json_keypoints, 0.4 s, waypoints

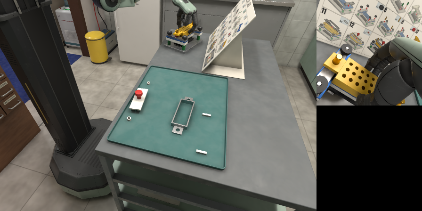R 488 446 973, 0 0 -100, 95 -30 0, 49, tips 19 21 149, 31 89 150, 8 89 150, -13 52 68. Camera 704 -603 1370, -24 69 -68, 94 34 1
{"arm": {"points": [488.4, 446.5, 1093.1, 455.1, 456.6, 973.3, 520.6, 436.1, 973.0], "thumb": [18.8, 21.0, 148.6], "index": [30.5, 88.7, 149.8], "middle": [7.8, 88.8, 149.7], "ring": [-13.5, 52.1, 67.6]}}

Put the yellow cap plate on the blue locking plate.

{"arm": {"points": [489.1, 445.8, 1092.9, 453.6, 456.7, 973.0, 523.6, 434.8, 972.7], "thumb": [18.8, 17.6, 148.8], "index": [30.6, 90.0, 150.0], "middle": [7.9, 91.0, 149.9], "ring": [-13.5, 52.2, 67.6]}}
